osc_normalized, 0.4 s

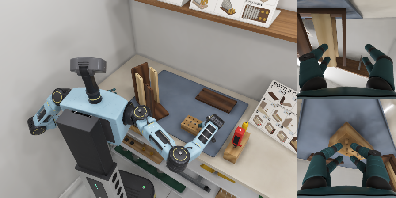R 302 -519 84, 44 25 -87, -49 87 0, 18, tips 19 -17 131, 19 17 131, -19 17 131, -19 -17 131. L 363 89 118, 81 -59 0, 59 81 0, 86, tips 19 51 131, 19 -51 131, -19 -51 131, -19 51 131. Base. Camera -655 -645 1291, 63 32 -71, 37 -92 -8

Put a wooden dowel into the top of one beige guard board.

[0.000, 0.001, -0.043, 0.000, 0.000, 0.000, 0.89, 0.000, 0.034, -0.004, 0.000, -0.036, -0.001, 0.000, -0.043, 0.000, 0.000, 0.030, -0.001, 0.000, 0.000, 0.000, 0.000, 0.000, 0.000, -0.55, 0.000, 0.000, 0.000, 0.000, 0.000, 0.000, 0.000, 0.000, 0.000, 0.000, 0.000, 0.000, 0.000, 0.000, 0.000]
